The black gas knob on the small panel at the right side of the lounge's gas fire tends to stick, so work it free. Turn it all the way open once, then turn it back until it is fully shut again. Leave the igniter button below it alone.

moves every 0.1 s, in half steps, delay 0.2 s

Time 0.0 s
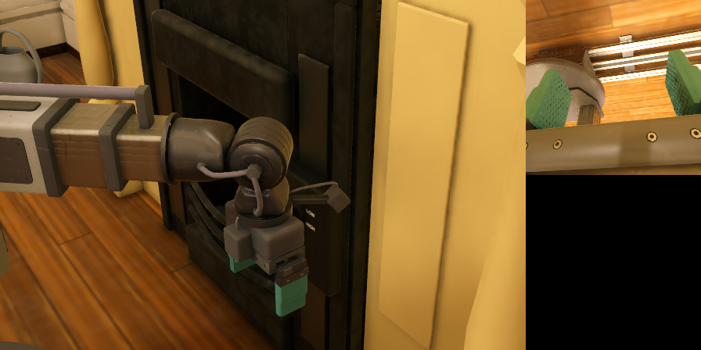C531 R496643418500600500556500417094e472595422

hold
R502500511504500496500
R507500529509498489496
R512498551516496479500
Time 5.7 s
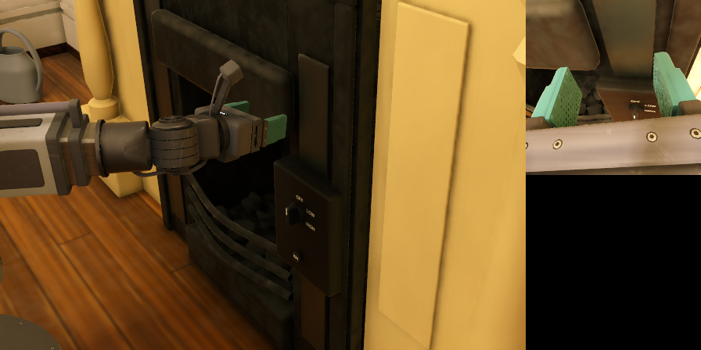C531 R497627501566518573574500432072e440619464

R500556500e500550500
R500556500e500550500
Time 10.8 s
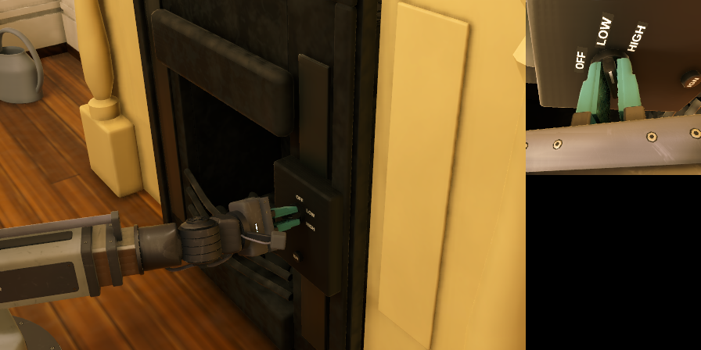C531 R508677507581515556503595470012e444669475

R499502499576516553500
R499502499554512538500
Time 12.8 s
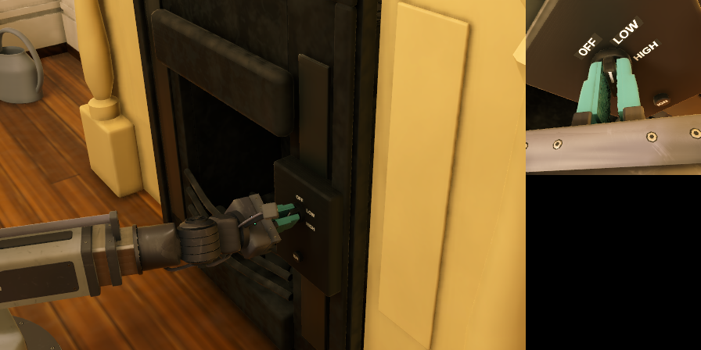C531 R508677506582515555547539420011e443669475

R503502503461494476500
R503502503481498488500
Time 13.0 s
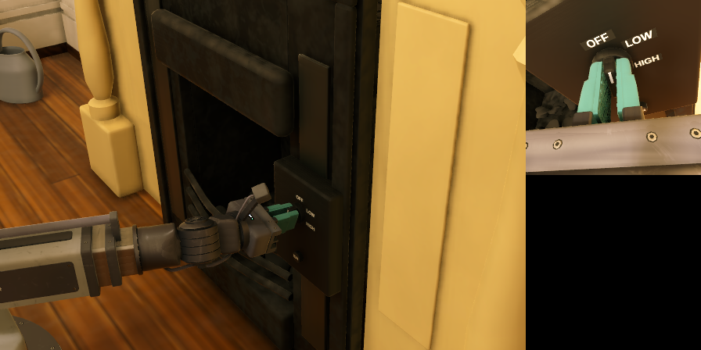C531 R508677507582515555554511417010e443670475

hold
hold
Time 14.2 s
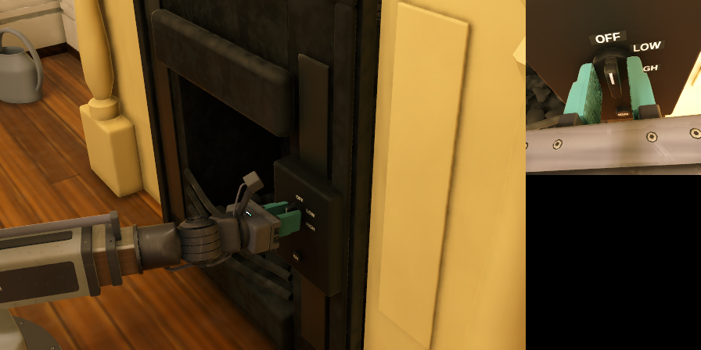C531 R508677507582515555556496417037e442670475

R463500477500472500539
R461500476500462500500
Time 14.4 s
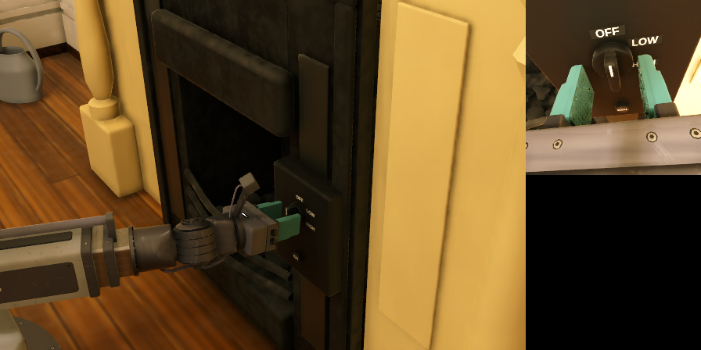C531 R504677504582515556557497418055e439670472

R457500474500458500500
R453500472501458501500
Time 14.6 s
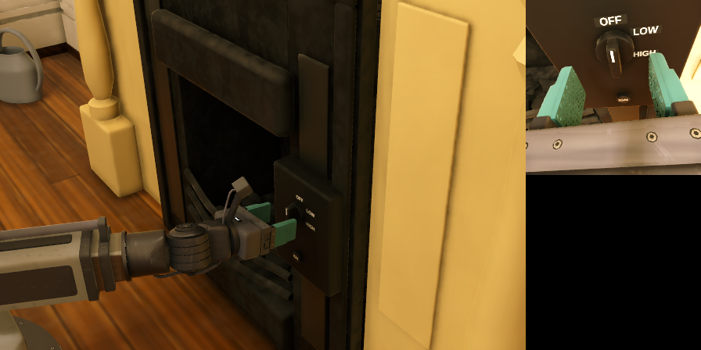C531 R501677502576515564565496424073e439670467

R449500468501458501500
R453500470500464500500
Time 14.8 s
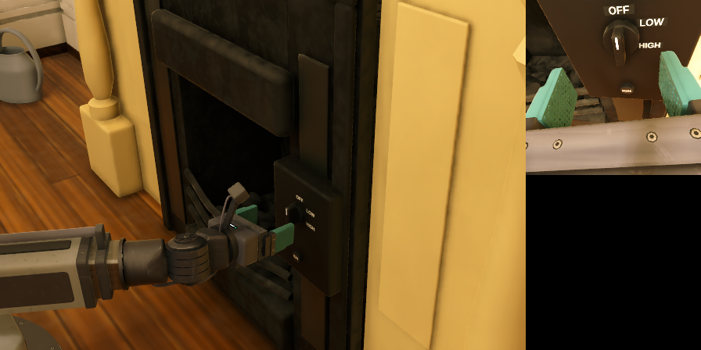C531 R497677500566515573574496433090e439670462

R460500474500470500500
R475500485
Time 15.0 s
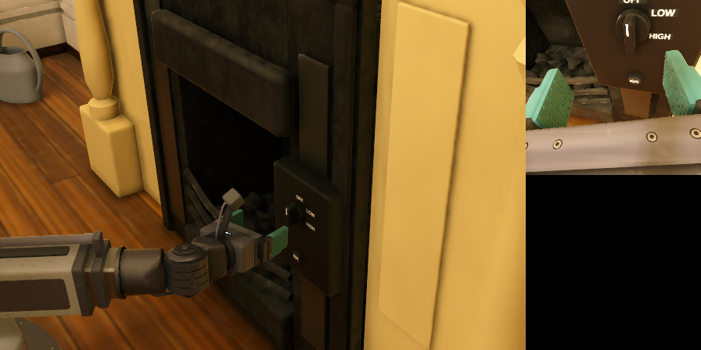C531 R491677496554515583584497446089e439670456

hold
R497500500500498500500
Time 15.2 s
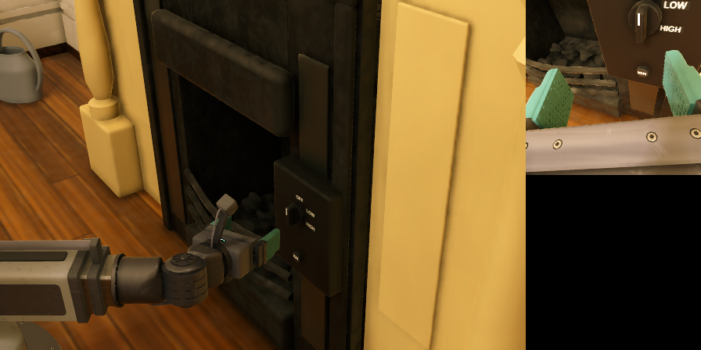C531 R488677494549515586587497451089e439670454

hold
hold
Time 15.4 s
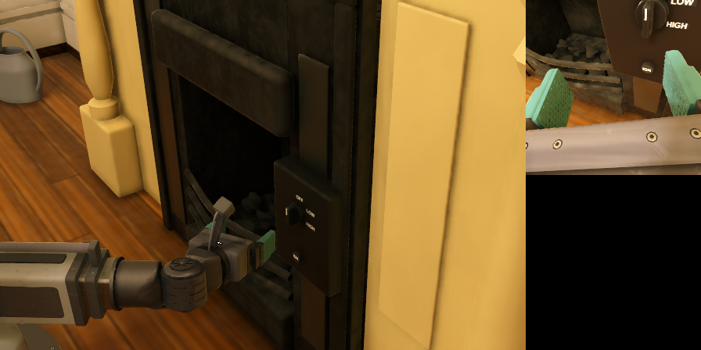C531 R487677494548515587588497452089e439670454

hold
hold
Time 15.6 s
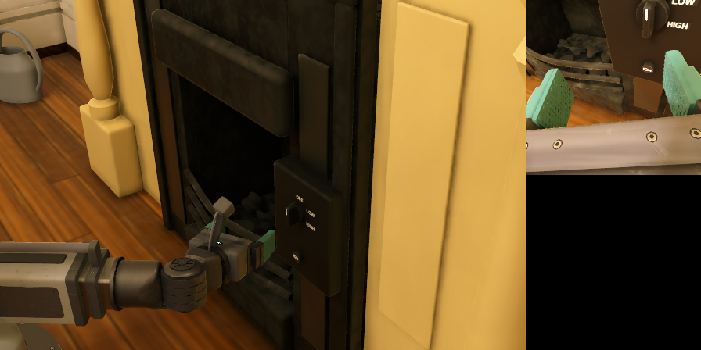C531 R487677494547515587588497452089e439670454

hold
hold
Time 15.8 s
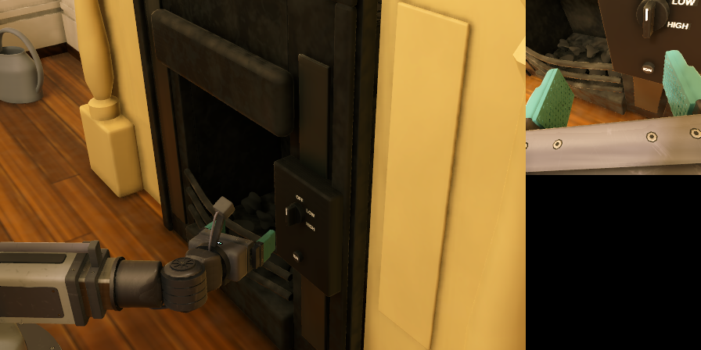C531 R487677494547515587588497453089e439670454

hold
hold
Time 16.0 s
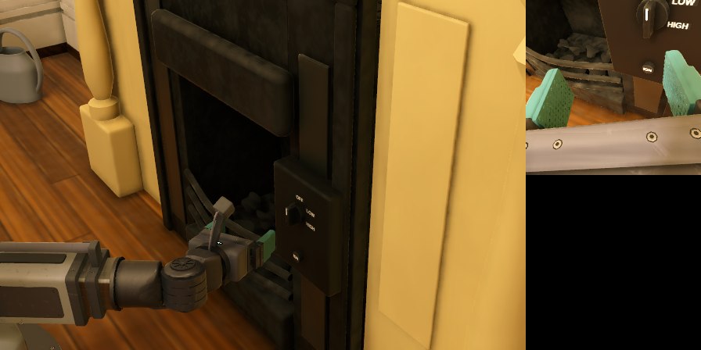C531 R487677494547515587588497453089e439670454

hold
hold
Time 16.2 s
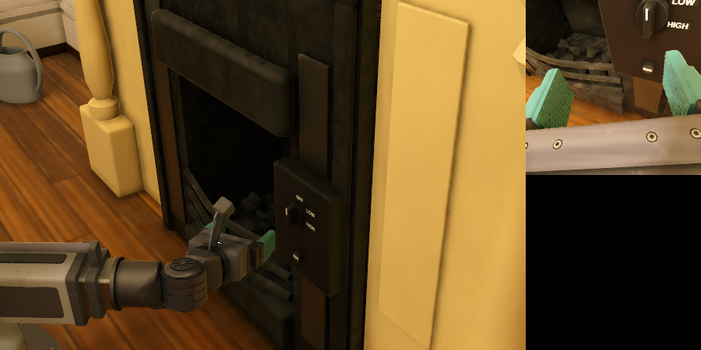C531 R487677494547515587588497453089e439670454

done
